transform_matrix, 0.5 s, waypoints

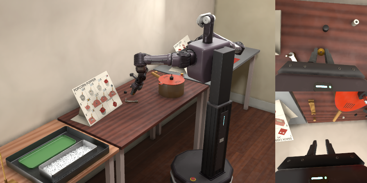R 489 -195 1117, 78 26 -57, -31 95 0, 30. L 573 293 819, 46 9 -88, 21 -98 0, 24. Base. Camera -1632 1949 2146, 71 -55 -43, -61 -79 0
right matrix: -0.541 -0.312 0.781 0.489 -0.176 0.950 0.258 -0.195 -0.822 0.002 -0.569 1.117; gripper: 0.030
left matrix: 0.863 0.205 0.461 0.573 0.182 -0.979 0.094 0.293 0.470 0.003 -0.882 0.819; gripper: 0.024
base: 0.000 0.000 0.000

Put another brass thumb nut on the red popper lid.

right matrix: -0.540 -0.312 0.782 0.488 -0.174 0.950 0.259 -0.196 -0.823 0.003 -0.567 1.117
left matrix: 0.884 0.005 0.468 0.462 0.007 -1.000 -0.003 0.186 0.468 0.006 -0.884 0.925; gripper: 0.000
